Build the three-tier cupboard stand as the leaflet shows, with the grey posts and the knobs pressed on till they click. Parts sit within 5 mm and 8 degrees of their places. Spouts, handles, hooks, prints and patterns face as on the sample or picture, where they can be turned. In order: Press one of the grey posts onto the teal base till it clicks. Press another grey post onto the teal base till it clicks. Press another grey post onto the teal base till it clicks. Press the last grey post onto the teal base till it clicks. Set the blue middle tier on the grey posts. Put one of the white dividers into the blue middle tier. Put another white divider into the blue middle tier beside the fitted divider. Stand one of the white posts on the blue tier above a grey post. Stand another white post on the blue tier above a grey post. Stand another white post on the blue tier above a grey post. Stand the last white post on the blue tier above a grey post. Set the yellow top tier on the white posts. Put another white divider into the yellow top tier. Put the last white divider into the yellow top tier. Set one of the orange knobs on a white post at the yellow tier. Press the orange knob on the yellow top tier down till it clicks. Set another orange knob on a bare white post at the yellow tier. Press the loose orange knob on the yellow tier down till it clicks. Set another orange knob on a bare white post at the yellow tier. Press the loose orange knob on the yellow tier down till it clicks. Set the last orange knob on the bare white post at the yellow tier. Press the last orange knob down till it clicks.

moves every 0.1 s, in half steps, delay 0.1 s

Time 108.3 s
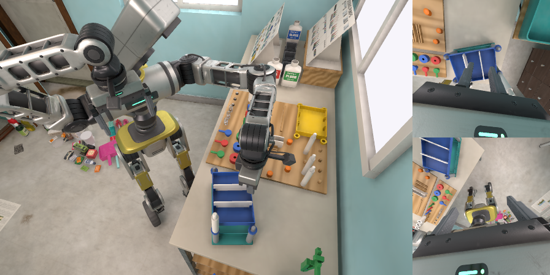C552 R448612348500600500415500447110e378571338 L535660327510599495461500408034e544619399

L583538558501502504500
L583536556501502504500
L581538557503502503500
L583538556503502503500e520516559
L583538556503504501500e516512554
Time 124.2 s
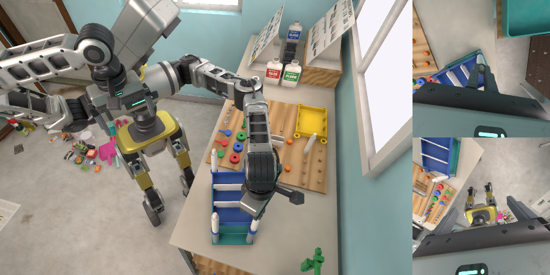C552 R448612348500600500415500447110e378571338 L533663304511599490438499421012e530621381

L500526500
L501534497
L502540495
L502542495
L502540495
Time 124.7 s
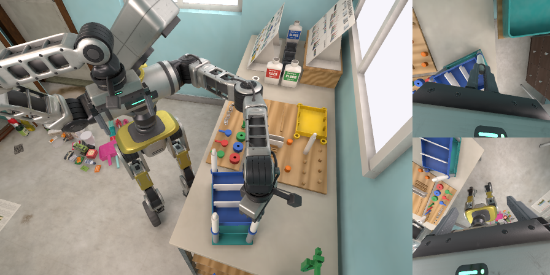C552 R448612348500600500415500447110e378571338 L533667304512599490438499421012e530623381

L502536495
L502542495
hold
L502540495
L501530497
L500518500
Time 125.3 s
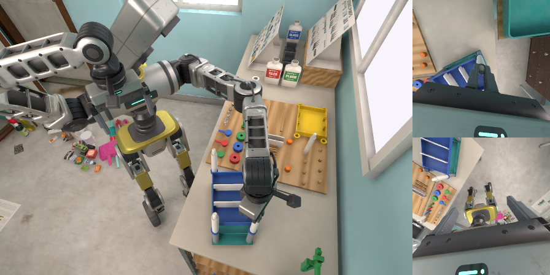C552 R448612349500600500415500447110e378571338 L533667304512599489438499421012e530623381

L500516500
hold
hold
L500508500
L498502501503502501517
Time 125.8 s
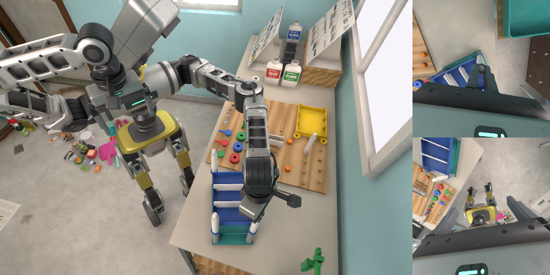C552 R448612348500600500415500447110e378571338 L533667304512599489438499421012e530623381

L498500501
L498498501501500502500
hold
L501494502
L500472500
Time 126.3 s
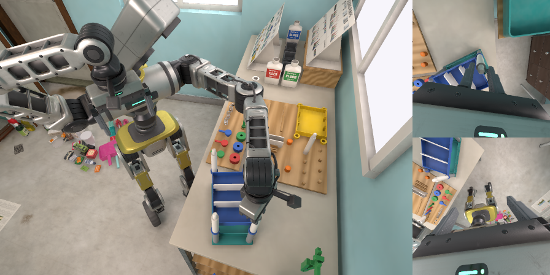C552 R448612348500600500415500447110e378571338 L533667304511599490438499422029e530623381

L503444501500500500505e489466499
L508430512
L519432525
L533450540500502500500
L544474555
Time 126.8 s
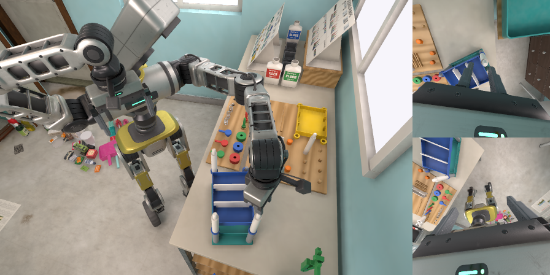C552 R448612348500600500415500447110e378571338 L536652308512599490438499422034e530616383

L553502568500502500500
L560522575500504500500e562512576
L563532580
L564534582
L567534583502502499500
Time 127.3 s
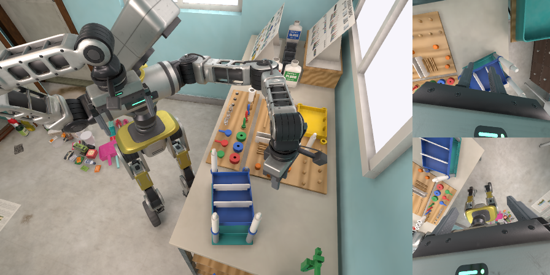C552 R448612348500600500415500447110e378571338 L552656329512599489436499423034e547619405

L567534583502504499500
L566534581
L566534581500504500500e522516581
L565534583
L565532583500502500500
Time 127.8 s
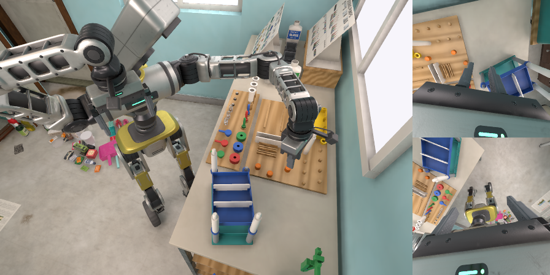C552 R448612348500600500415500448110e378571338 L570665351511599489433500425034e554624427

L567532583500502500500
L566534581500504500500
L566534581
L567534583502502499500
L567534583502502499500
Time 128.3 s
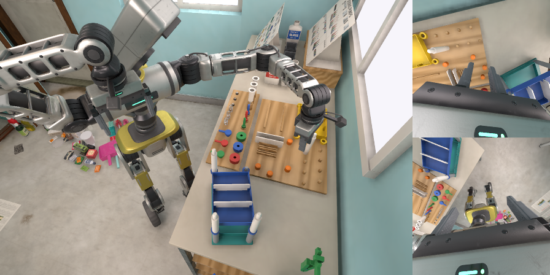C552 R448612348500600500415500447110e378571338 L588674373511599489432500427034e555630445

L565534583
L565532583500502500500
L564532582500504500500
L559534573
L551536563502502499500
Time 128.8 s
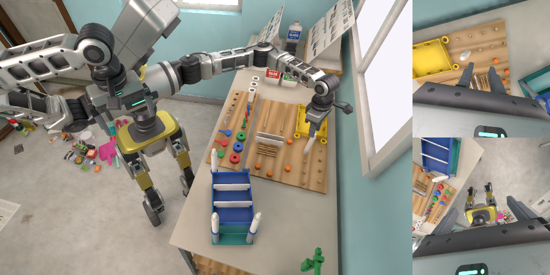C552 R448612348500600500415500447110e378571338 L603682393511599489430500429034e553633455

L537540545
L522540526e499502509
L510526511e500498506
hold
L500500500
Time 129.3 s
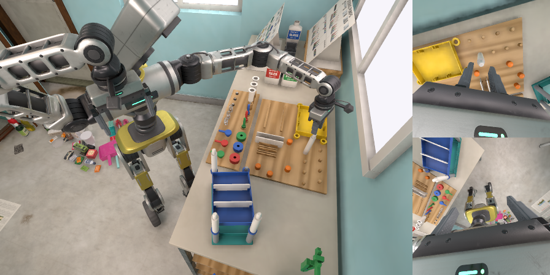C552 R448612348500600500415500448110e378571338 L610690402511599490429500429034e552634457

hold
L500502500
L501522497
L501540496498502501500
L501546496
L503540497
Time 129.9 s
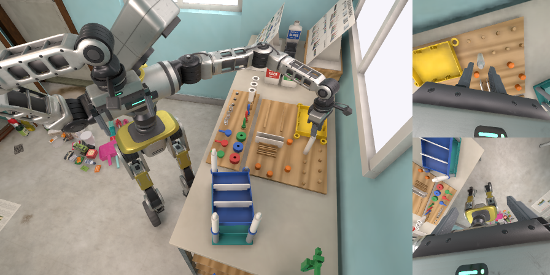C552 R448612348500600500415500448110e378571338 L611696401510599489429500430034e553635456

L501524497
hold
L500500500
L501500502500500500466
hold
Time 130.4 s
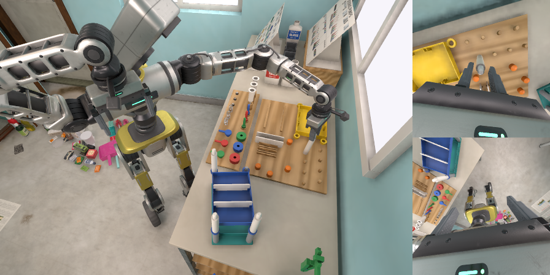C552 R448612348500600500415500448110e378571338 L611700401510599489429500430034e553636456

L500500500
hold
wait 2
L500470500
L497440499
L485426493
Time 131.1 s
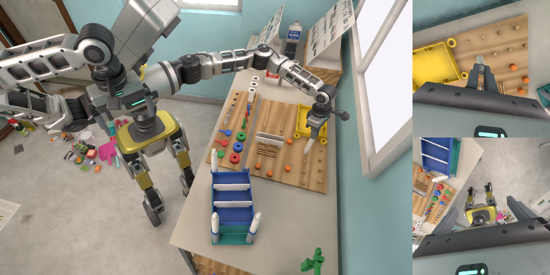C552 R448612348500600500415500448110e378571338 L611698401510599489429500430012e553635456

L469428483
L448436471500504500500
L428446462500506500500
L415452455500506500500
L410452453501506502500
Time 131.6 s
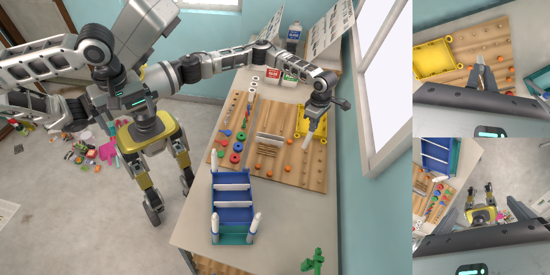C552 R448612348500600500415500448110e378571338 L598679394511599488427500432012e552632460

L409450451501506502500e501486489
L409450451500506500500e504482482
L409450451500506500500
L409452451501506502500
L410452453501506502500
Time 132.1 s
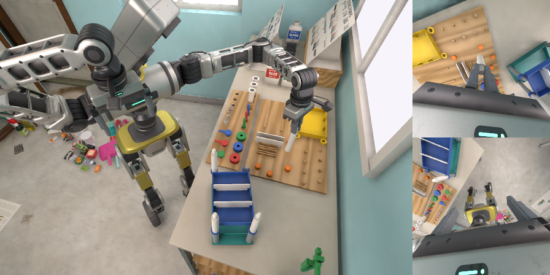C552 R448612348500600500415500448110e378571338 L576667382511599488424501435012e552629457

L410450453501506502500
L409450451500506500500
L411452450500506500500
L414458453e501468442
L420470458501504502500e498468446
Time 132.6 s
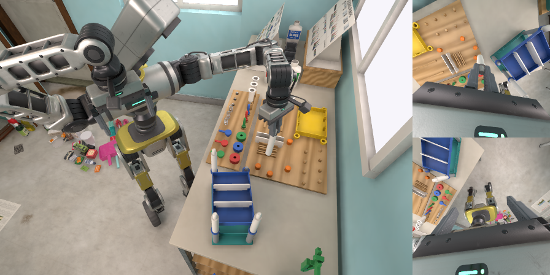C552 R448612348500600500415500447110e378571338 L552654370510599488420501440012e555624443

L428500462500506500500
L438530466
L459546478499504503500
L479546488499502503500
L492530496
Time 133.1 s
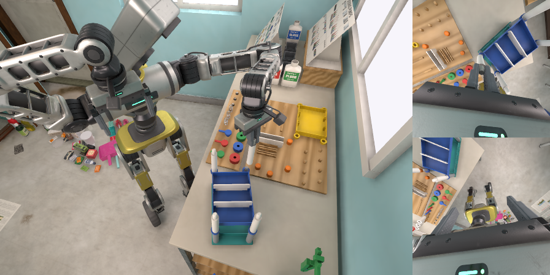C552 R448612348500600500415500447110e378571338 L534657360509599488418500443012e554622432

hold
hold
L500500500
hold
L501508502499500498500
L499516503
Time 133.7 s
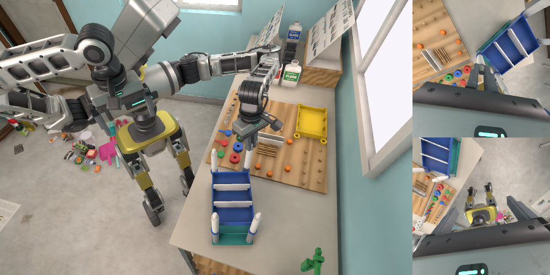C552 R448612348500600500415500447110e378571338 L533660360509599488418500443012e555623432

L499520503
L499522503
L500526500
L500526500
L502532499
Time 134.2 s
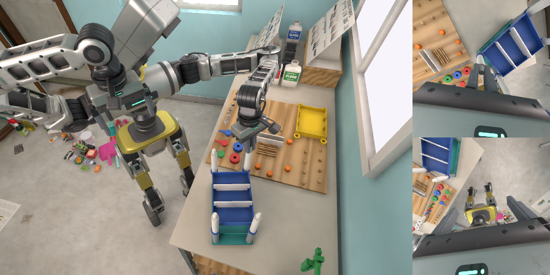C552 R448612348500600500415500448110e378571338 L533664360510599487418500443012e555624433

L504534499
L504534499
L503532497
L501530497
L501532497
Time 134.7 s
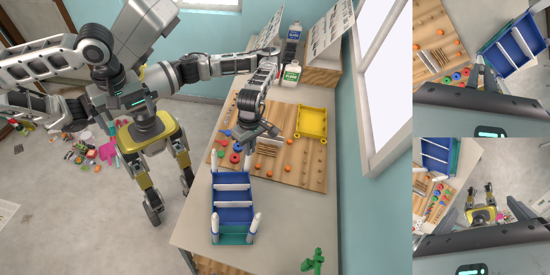C552 R448612348500600500415500447110e378571338 L533667360510599487418501442012e555626433

L502534499
hold
L500524500
L501516502
hold
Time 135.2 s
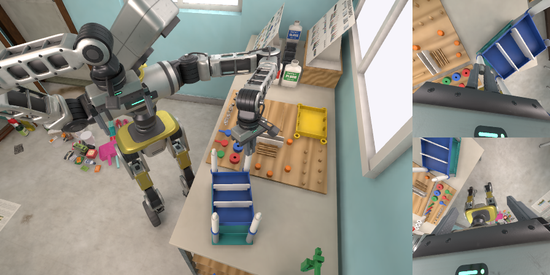C552 R448612348500600500415500448110e378571338 L533667360510598486418500442012e555626433

L498514501
hold
hold
L499508503
L499502503503502501517
L499500503
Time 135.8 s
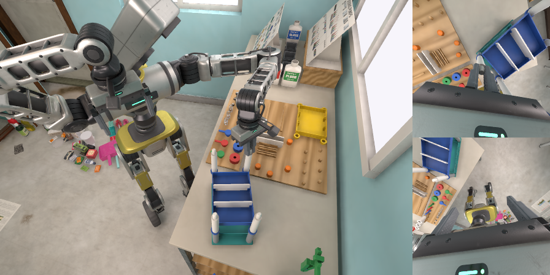C552 R448612348500600500415500448110e378571338 L533667360510599486418501443021e555626433

L499500503501500502500
hold
L500494500
L499470498
L500442500500500500489e496472495
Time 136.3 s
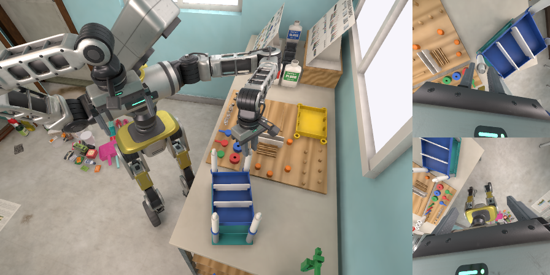C552 R448612348500600500415500447110e378571338 L533665360509599486418500443029e555625433

L508430512502504499500
L521432524503508501500
L537450540503512501500
L548476553503516501500
L555510561503518501500
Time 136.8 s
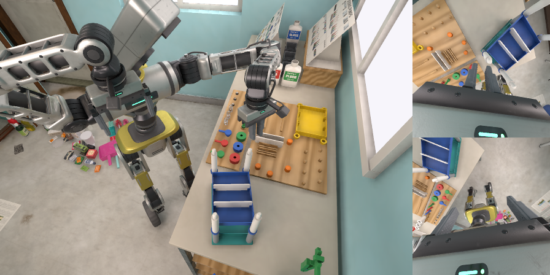C552 R448612348500600500415500447110e378571338 L540650368508599487413500450018e554622440

L557538567503518501500
L560554568503520501500
L563560571504522501500
L563562571504522501500
L563562573504520501500
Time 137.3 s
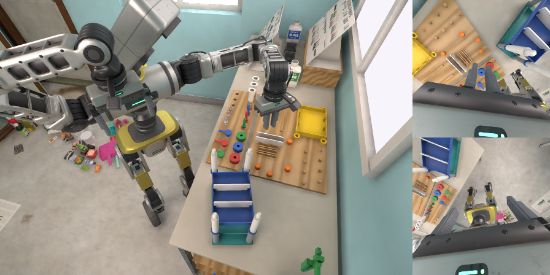C552 R448612348500600500415500447110e378571338 L556664387504599489406500467018e551630462

L563562573504520501500
L563560571504522501500
L563560571504522501500
L565560573504522501500
L565560573504522501500
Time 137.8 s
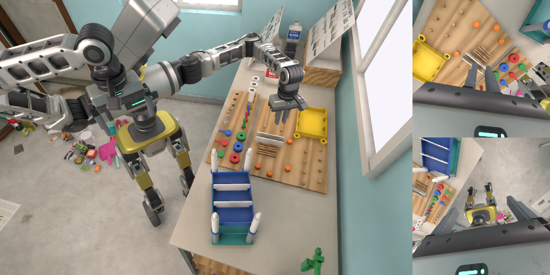C552 R448612348500600500415500448110e378571338 L571678404501600492401500484018e545633474

L565560573504522499500
L563560571504522499500e488508519
Re501504502 L563560571504522499500e491510511
L563560571504522499500
L565560573504522499500
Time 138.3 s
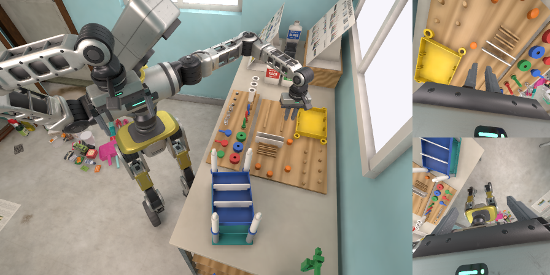C552 R448612348500600500415500447110e378572338 L590696425500600495400500506018e541635480

L563562573504522499500
L565560571504522499500
L565560571504522499500
L562558570504520499500
L549546555503516497500
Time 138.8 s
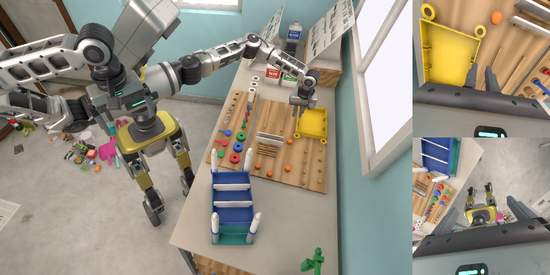C552 R448612348500600500415500447110e378572338 L607712445499600499403499525018e545636474

L536532538503512497500
L519518519
hold
L500500500500502500500
hold
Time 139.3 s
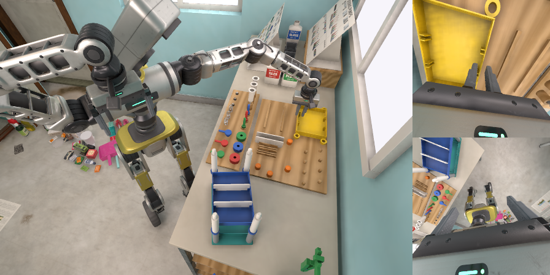C552 R448612348500600500415500448110e378572338 L612717450500600500405500531018e547637470

L500500500500500500500
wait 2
L498522501
L498542501500498500500
L497548499e512504479
L500540500
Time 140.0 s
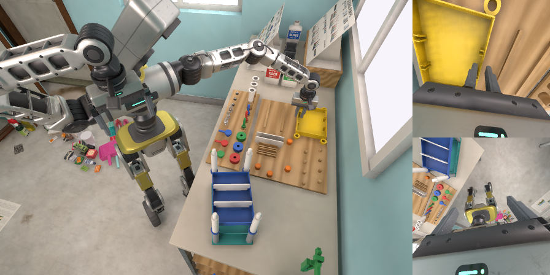C552 R448612348500600500415500447110e378572338 L612721450500600500405500531018e548638468

L502522499
hold
hold
L500498500500500500482
hold
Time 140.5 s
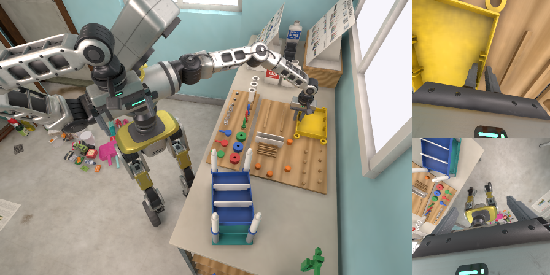C552 R448612348500600500415500448110e378571338 L612727450500600500405500530018e549639465

L500500500
hold
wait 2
L497474497
L494448489
L483436468499498498500
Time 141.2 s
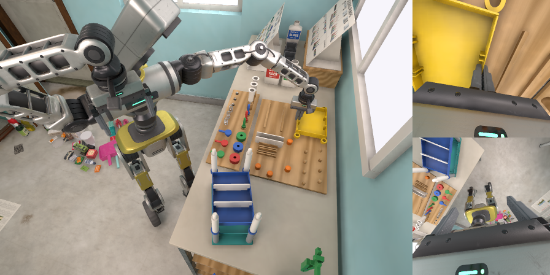C552 R448612348500600500415500447110e378571338 L612723450500600500405500530002e549638466

L469438447
L459442431500496500500
L452446421498494501500
L448446416498494501500
L447446419
